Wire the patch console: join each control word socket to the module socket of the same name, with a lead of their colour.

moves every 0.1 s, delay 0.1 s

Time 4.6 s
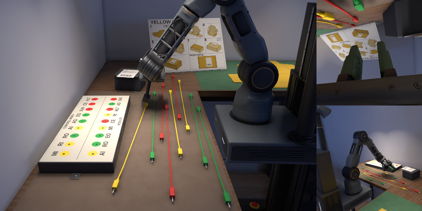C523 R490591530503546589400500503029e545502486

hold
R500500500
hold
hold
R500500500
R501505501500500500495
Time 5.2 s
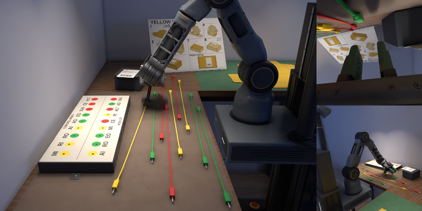C523 R490594532502546589400500502029e542504487

R503512503
R504517504500499500500
R503519503
R502518502
R501515501
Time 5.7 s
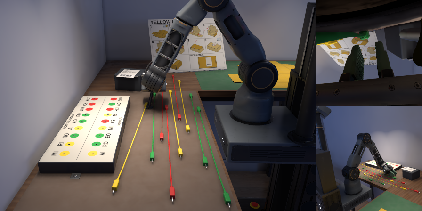C523 R491603533501546589400500501024e536507488

R501510501
hold
hold
R500502500
R500504500
hold
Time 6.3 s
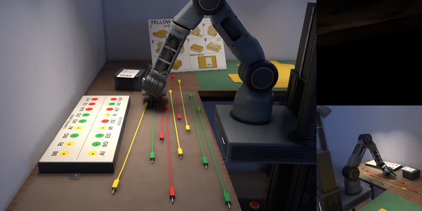C523 R492605534501545589400500501024e534509488

hold
R500503500500500500477
hold
R500502500
hold
R497502500499499501500
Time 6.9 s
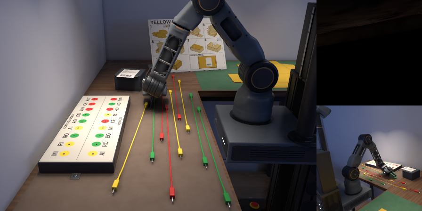C523 R492605534501545590400501501015e534509488

hold
hold
hold
R497484496498501501500
R497467491496503501500
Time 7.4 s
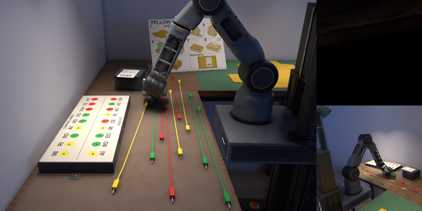C523 R492605533501545589400500501011e534509488

R500459490489511501500
R501460490481519502500
R501464493477523504500
R501468496476524506500
R495475497477524508500
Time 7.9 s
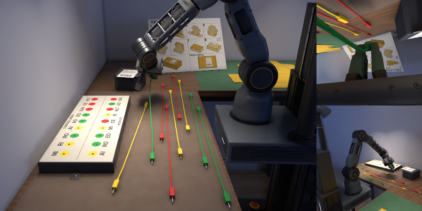C523 R492584528521570568405499530011e549500489

R489481495478524510500
R483488485479524513500
R478493475480524515500
R476496470482524516500
R475496469483524518500
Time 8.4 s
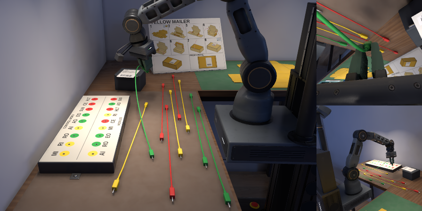C523 R481575518520596519432499573011e551499493

R475496469485524520500
R475496469486524521500
R474498470488524522500
R474499471491524524500
R474503471493524524500
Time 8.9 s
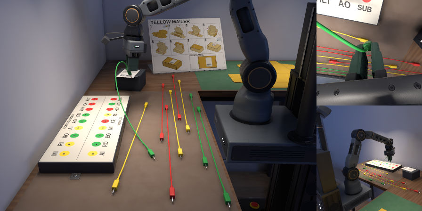C523 R467573502482598495472500596011e556497491

R474509471495523523500
R474523471497517518500
R478536473499510511500
R486536483500505505500
R495528493
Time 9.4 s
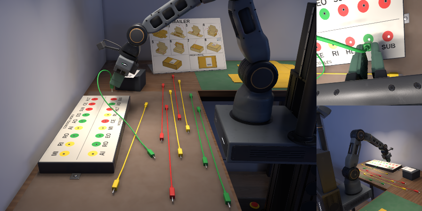C523 R454586489455589500500500600011e551499488

R500515498
R501505499
hold
hold
R501504502
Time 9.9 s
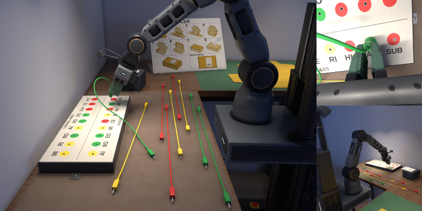C523 R454590488455589500500500600011e549500487

R502508503
R502508502
R501505501
R500504500
R500504500
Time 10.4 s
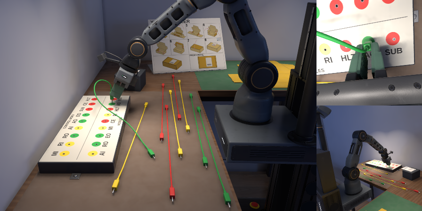C523 R455593489455589500500500600011e548500488

R500504500
R500503500
R500504500
R499505500
hold
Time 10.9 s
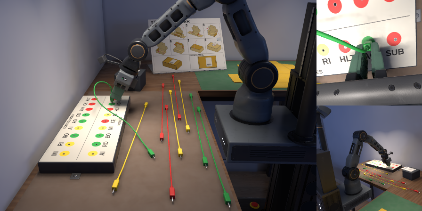C523 R455595489455589500500500600011e547501488

hold
R499507500
R499511500
R499512501
R499512501
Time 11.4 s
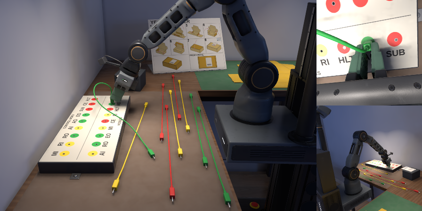C523 R455596489454589500500500600011e546501488

R499512500
hold
hold
R499510500
R499512501
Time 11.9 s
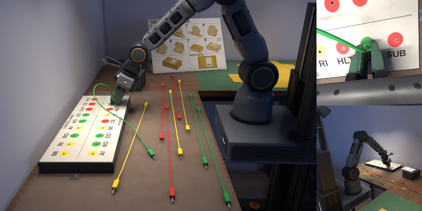C523 R455597489454589500500500600011e546501488

hold
R499511500
R500506500
R500500500
R500499501
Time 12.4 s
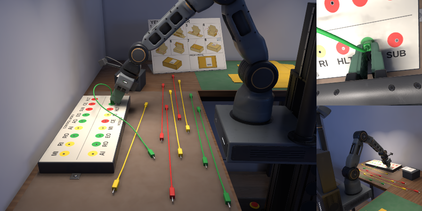C523 R455597489454589500500500600011e546501488

hold
hold
R500499500
R500498500
hold
